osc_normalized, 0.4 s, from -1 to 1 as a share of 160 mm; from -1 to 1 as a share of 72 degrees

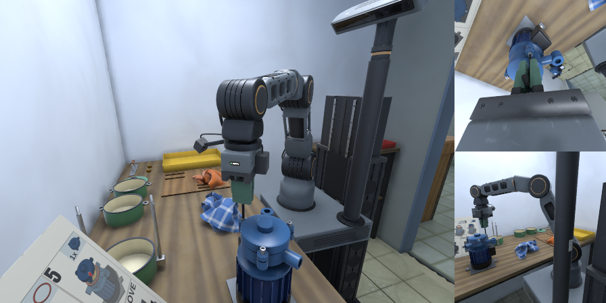R 399 329 236, 0 0 -100, -56 -83 0, 5. Base. Camera 510 679 445, -21 -93 -30, -97 23 -2

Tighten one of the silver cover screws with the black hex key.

[0.001, -0.004, 0.030, -0.004, -0.005, -0.472, 0.96, 0.000, 0.000, 0.000]
